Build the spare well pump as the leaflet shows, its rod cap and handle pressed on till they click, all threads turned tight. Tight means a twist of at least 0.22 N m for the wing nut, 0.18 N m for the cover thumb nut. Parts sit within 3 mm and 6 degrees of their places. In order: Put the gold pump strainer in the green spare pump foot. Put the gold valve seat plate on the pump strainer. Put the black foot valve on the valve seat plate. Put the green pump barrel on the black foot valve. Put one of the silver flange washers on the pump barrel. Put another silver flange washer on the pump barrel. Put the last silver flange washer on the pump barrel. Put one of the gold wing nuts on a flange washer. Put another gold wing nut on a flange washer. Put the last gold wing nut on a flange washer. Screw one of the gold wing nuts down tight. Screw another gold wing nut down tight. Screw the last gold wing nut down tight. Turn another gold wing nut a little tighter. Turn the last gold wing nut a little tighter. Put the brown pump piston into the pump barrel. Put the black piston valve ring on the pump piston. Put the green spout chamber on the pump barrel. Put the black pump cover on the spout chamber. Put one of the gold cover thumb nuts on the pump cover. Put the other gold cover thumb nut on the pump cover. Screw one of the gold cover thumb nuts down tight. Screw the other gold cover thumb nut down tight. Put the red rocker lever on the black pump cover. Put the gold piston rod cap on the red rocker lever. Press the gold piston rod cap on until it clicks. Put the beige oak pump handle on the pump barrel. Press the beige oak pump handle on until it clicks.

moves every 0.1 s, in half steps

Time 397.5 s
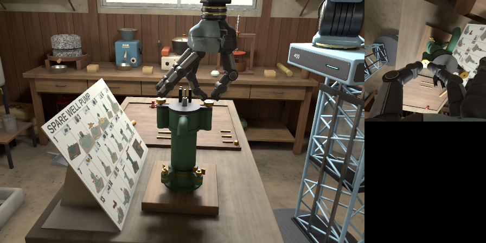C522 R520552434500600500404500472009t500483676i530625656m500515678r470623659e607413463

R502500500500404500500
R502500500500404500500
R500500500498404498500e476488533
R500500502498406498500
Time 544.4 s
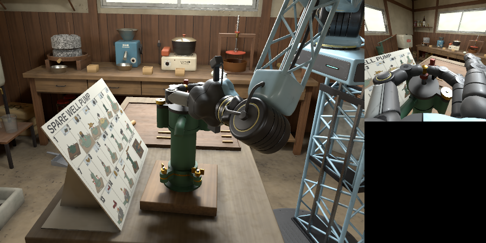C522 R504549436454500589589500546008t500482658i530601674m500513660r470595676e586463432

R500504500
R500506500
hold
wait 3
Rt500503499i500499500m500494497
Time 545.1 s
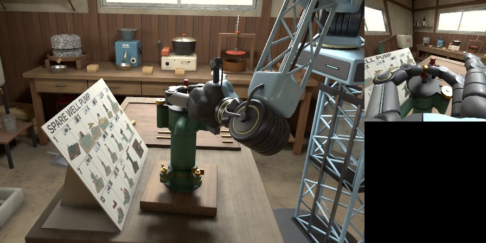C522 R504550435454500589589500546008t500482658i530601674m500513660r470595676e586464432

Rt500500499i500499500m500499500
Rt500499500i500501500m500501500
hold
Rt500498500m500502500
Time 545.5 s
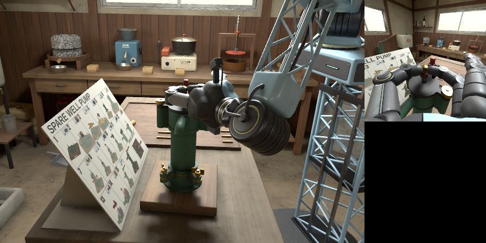C522 R504550435454500589589500546009t500482658i530601674m500514661r470595676e586464432

Rt500497500i500508495m500505500r500511494
Rt500495500i500515490m500506500r500517491
Rt500497500i500515489r500517490
Ri500514489r500516489
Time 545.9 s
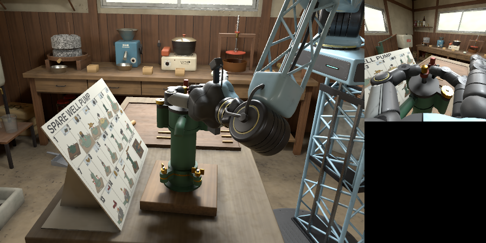C522 R504550435454500589589500546018t500478658i530614666m500519661r470610668e586464432

Ri500510492r500513490
Ri500507494r500510492
hold
Rm500500499
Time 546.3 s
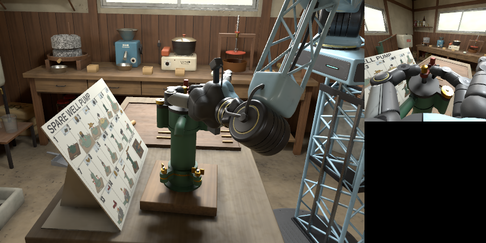C522 R504550435454500589589500546020t500477658i530623658m500520661r470624658e586464432

Ri500501499r500501499
hold
hold
R500488500
R500476500
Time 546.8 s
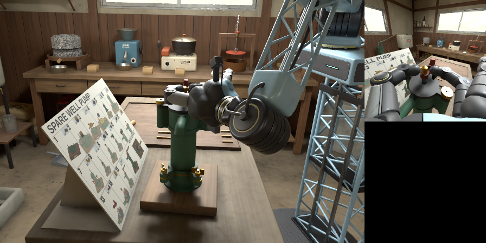C522 R504548435454500589589500546020t500477658i530624657m500520660r470624657e586463432

R500466502
R500462502498500500500
R500464500486504498500
R500470500472510495500
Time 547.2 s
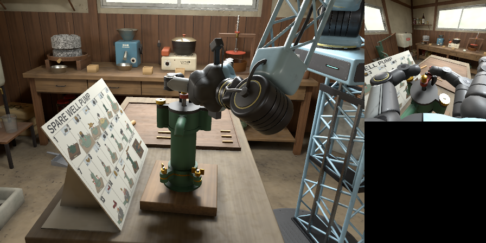C522 R504541435456507589590503544020t500477658i530624657m500520660r470624657e587456435

R498476502460514493500
R496480502453518493500
R496484502445520492500
R498488504441520491500
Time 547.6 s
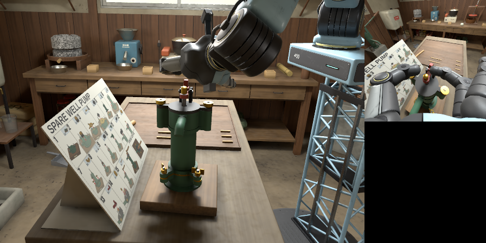C522 R504538435468541585595512529020t500477658i530624657m500520660r470625657e584442446

R497492506437520491500
R497494508435522488500
R495494507435522488500
R497498508435522488500
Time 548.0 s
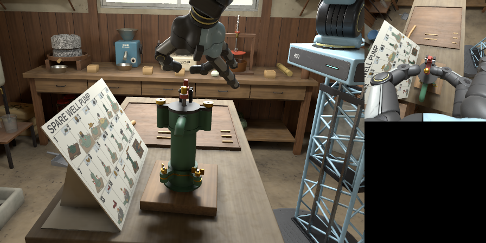C522 R504538436484578561599515508020t500477658i530624657m500520660r470625657e580426465

R497500506435522488500
R497504508437520489500
R497510508441518489500
R499514508447518492500e496462584
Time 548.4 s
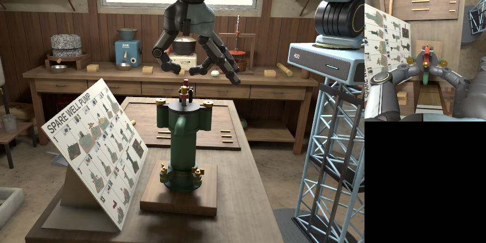C522 R504540436496597523599507488020t500477658i530624657m500520660r470625657e578414487

R499514508453514493500e496472572
R499514506462512494500
R499516506478506495500
R500516502490502497500
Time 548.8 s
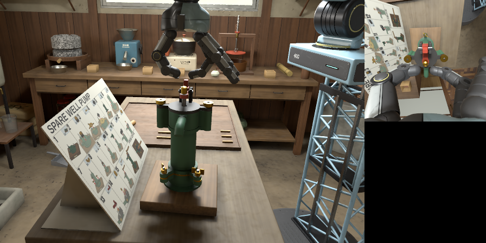C522 R504543437500600501598500480020t500477658i530624657m500520660r470625657e577410498

R502512498
R502506500
hold
hold
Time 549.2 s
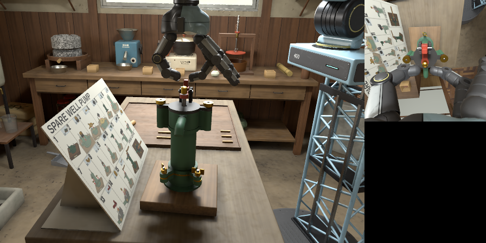C522 R504544437500600500598500479020t500477658i530624657m500520660r470625657e576410498

hold
R500502498t500502499m500499500
R500502498t500505499m500495500
R500502498
Rt500504500m500495500
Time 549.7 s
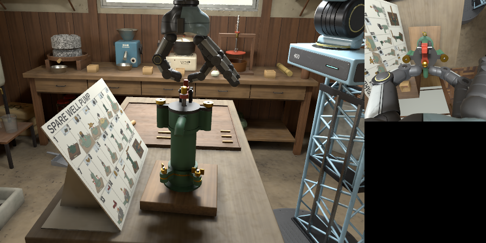C522 R504544436500600500598500480013t500481658i530624657m500517660r470625657e576411498

Rt500503500m500495500
Rt500503500m500495500
R500506500t500504500m500495500
R502514500t500504500m500495500
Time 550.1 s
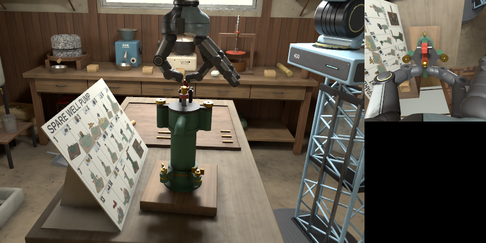C522 R504545436500600500598500480004t500484658i530624657m500511660r470625657e575411498

R502516502t500504500m500496500
R500512502t500504500m500497500
R500510500t500505500
R500510500t500502498m500497498
